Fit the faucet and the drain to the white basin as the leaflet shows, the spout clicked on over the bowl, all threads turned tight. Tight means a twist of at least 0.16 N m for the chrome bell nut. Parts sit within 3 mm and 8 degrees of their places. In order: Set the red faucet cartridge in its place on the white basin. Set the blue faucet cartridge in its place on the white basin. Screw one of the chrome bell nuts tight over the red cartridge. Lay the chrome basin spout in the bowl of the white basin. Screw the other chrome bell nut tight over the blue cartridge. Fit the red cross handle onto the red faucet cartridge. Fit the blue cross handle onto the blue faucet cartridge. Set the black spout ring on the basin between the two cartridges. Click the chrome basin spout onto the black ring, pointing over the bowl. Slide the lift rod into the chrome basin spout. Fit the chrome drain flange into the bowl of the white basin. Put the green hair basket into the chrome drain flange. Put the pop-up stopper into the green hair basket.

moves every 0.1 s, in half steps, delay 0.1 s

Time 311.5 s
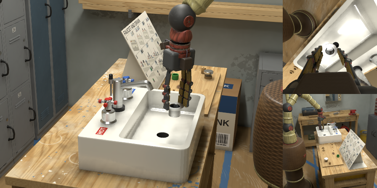C521 R530638600497600505418501443056e608503628

R479544488498492501500
R489528498
R497510502
R501500502
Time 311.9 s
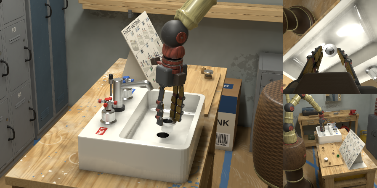C521 R524648596497600505422501437056e600509624

hold
hold
hold
R501496502
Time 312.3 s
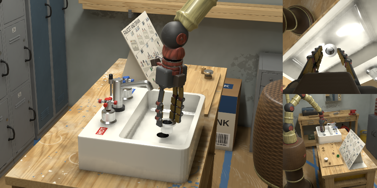C521 R524649596496600505422500437056e600509623

R501498504
R499500508
R499502508
R499502508
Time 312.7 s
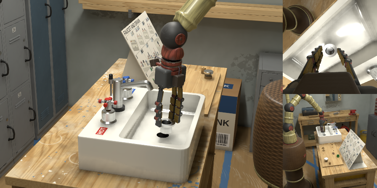C521 R524649597496600504422500437056e599509624

R499504508
R496502508
R497504507
R499504506
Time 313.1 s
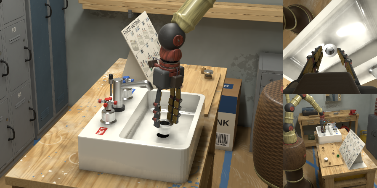C521 R522651598497600504422500437056e598510624

R500506507
R499504506
R499504506
R499504506
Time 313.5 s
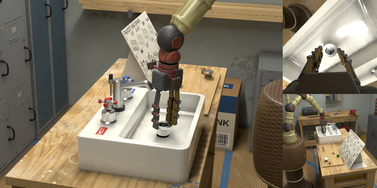C521 R522653600497600505422500437056e597511624

R501506504
R501508502
R503508500
R504508499
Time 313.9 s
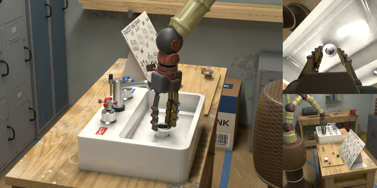C521 R521655600497600505422500437056e595512624

R503512500
R503508500
R503506500
R503506500
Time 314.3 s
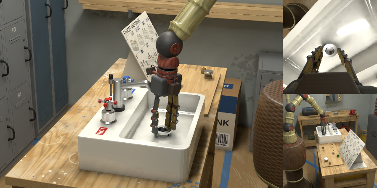C521 R521658600497600505422500437056e594513624

R503506500
R503506500
R503508500
R503508500
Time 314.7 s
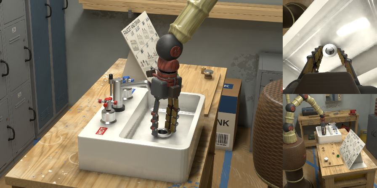C521 R521660600497600505422500437056e593515623

R503504500
hold
hold
R503498500499500498517
hold
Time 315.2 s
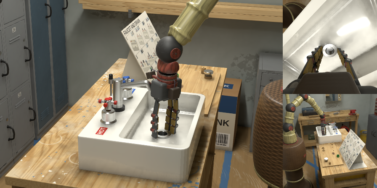C521 R521661600497600505422500437056e592515623

hold
hold
hold
hold
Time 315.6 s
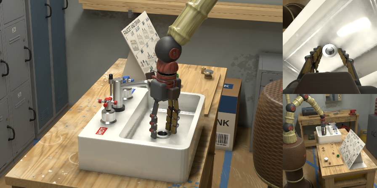C521 R521661600498600504422501437068e592516623

hold
hold
R504490499
R509476499
R516456501
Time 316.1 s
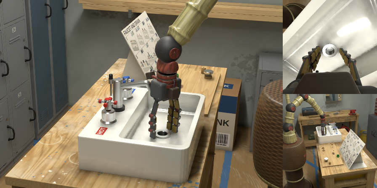C521 R521661600498600504422501437074e592515623

R524432510
R530416528500502503500
R532420556500506500500
R532434580500508500473
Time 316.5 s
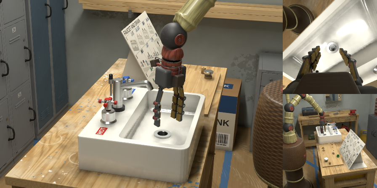C521 R525649603496600504422500438073e601508627

R528450595500508497500
R524462600502508499500
R522472604502508499500
R522480607502508499500
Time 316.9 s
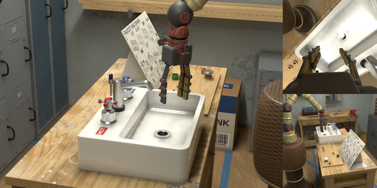C521 R531638621497600504419499442073e612500637

R521486610502508499500
R518492612502508499500
R517496611503508500500
R515498612503510500500
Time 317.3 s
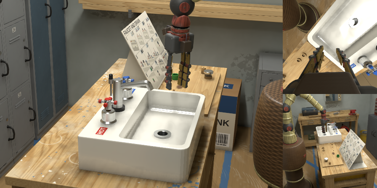C521 R535635644497600503415499447046e617497645

R517500611502510499500
R515504612502508499500
R515506612503508500500
R515510612503508500500
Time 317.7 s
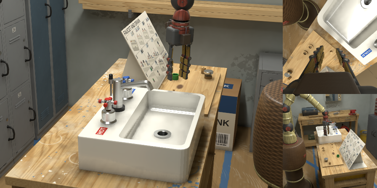C521 R537635667498600503412499452046e618497653

R514510610503508500500
R512512611502508499500
R512514611502510499500
R512518611503510500500
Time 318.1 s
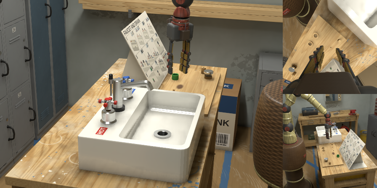C521 R539637690498600503410499457046e616499661

R512518611503508500500
R514520610503508500500
R511522610503508500500
R511524610503508500500
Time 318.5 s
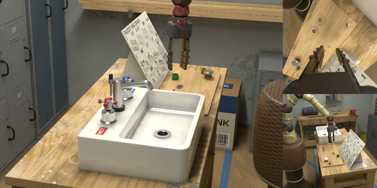C521 R542642713498600504407499463046e612503672

R510528608502510499500
R512530607502510499500
R509534604503508500500
R508536595503506500500
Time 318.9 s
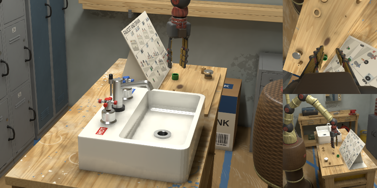C521 R543648736499600504405500469046e607509684

R508538577
R507534556501502502500
R506528533
R503520515
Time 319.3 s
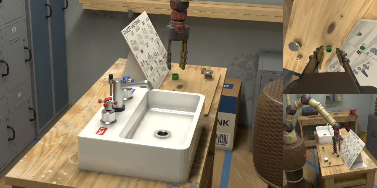C521 R544655753499600504404500472046e604517695

R503510505
hold
hold
hold
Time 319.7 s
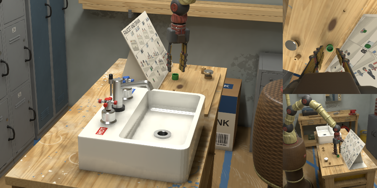C521 R545658755498600504404500472046e603519697

R501508502
R500518503
R501520502
R501514502
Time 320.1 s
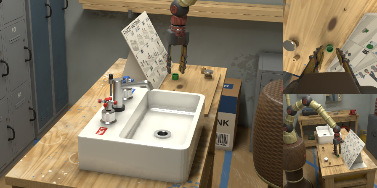C521 R544661755498600504404500472046e602520698

R503508500
hold
R502496499
R502496499500500500480
R502496499
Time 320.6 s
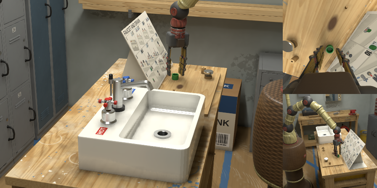C521 R544663755498600505404500472046e601521699

hold
hold
hold
hold
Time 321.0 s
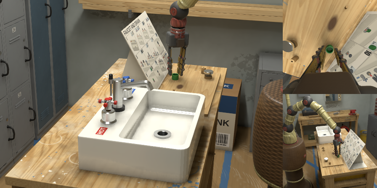C521 R544663755498600504404500472030e601521699

hold
hold
hold
R502498499500500500518
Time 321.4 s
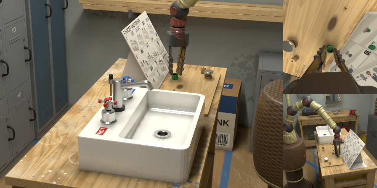C521 R544662755498600504404500472026e601521699

R502496499
hold
hold
hold
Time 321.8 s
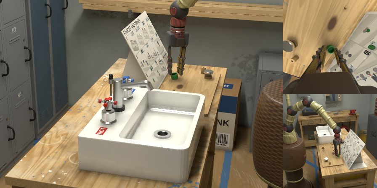C521 R544662755498600504404500472037e601521699

hold
hold
R504502499
R503506498500500500482
hold
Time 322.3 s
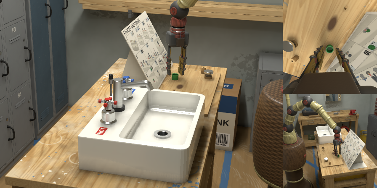C521 R544663755498600505404500472044e601521699

hold
hold
hold
hold
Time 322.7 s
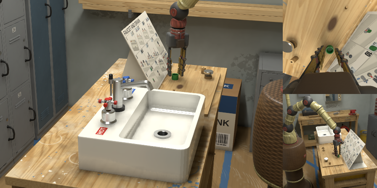C521 R544664755499600504404500472036e601521699

hold
hold
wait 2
R502482496
R502466489
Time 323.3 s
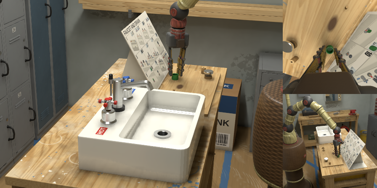C521 R544664755499600504404500472029e601521699

R499450464
R498448435500498500500
R498448413500494500500
R497454402499492498500
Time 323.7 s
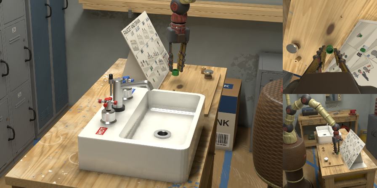C521 R544655748498600505404499472029e604515692

R496458397499492498500
R495464396499492498500
R497466395497492500500
R497468395497492500500
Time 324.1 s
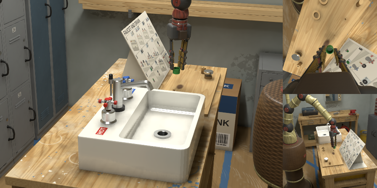C521 R543647727498600506406500467029e609507678

R496470393497492500500
R496472393497492500500
R493474393497492500500
R493476393497492500500
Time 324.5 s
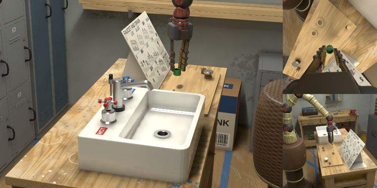C521 R541641704498600506408501461029e614501666

R493478393497490500500
R493478393498490501500
R493480393497492500500
R492482391497492500500
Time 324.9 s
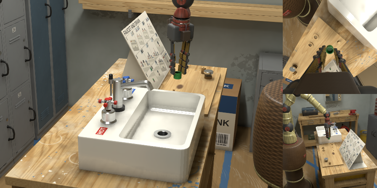C521 R539636681498600506411501455029e618498657

R490484392497492500500
R489486390497490500500
R489488390497490500500
R489492390498492501500
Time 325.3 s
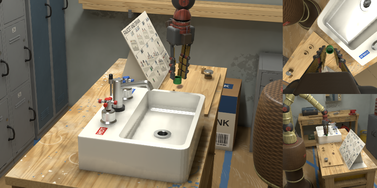C521 R537633659498600505413501450029e620497649

R487496392497492502500
R485498391496492501500
R483502392497492500500
R480508392497492500500
